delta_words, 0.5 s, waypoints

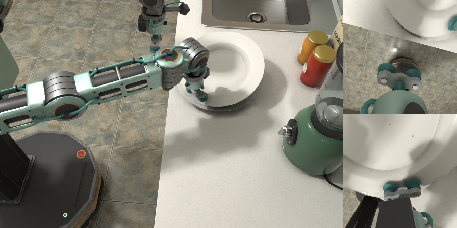R 74 809 608, 12 99 9, 70 -1 -72, 40. L -49 732 742, 0 100 0, -9 0 -100, 40. Camera 1751, 0 84 55, 100 0 0

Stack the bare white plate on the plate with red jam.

R left 20 up 81 near 11 tipaway 0 L right 1 down 1 tipaway 0
